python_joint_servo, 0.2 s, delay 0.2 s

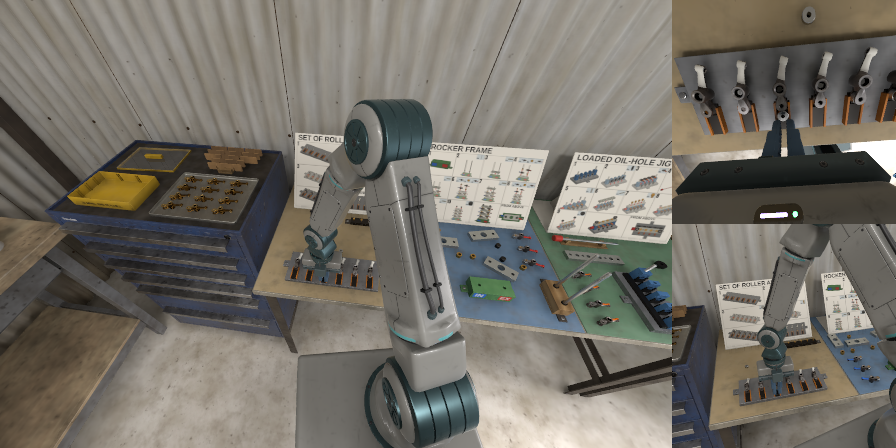R joints -10 37 15 127 -28 19 61, 422 154 35, 0 0 -100, -21 -98 0, 7. Torso joints 550. Base. Head -4 48. Camera 2 144 756, 67 -5 -74, -7 -100 0
arm.servo_j([-0.170, 0.649, 0.268, 2.213, -0.494, 0.336, 1.065])
arm.gripper.move(0.007)
torso.move(0.550)
base.move(0.000, 0.000, 0.000)
head.move(-0.072, 0.838)

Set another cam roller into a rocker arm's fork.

arm.servo_j([-0.141, 0.667, 0.279, 2.170, -0.488, 0.364, 1.033])
arm.gripper.move(0.009)
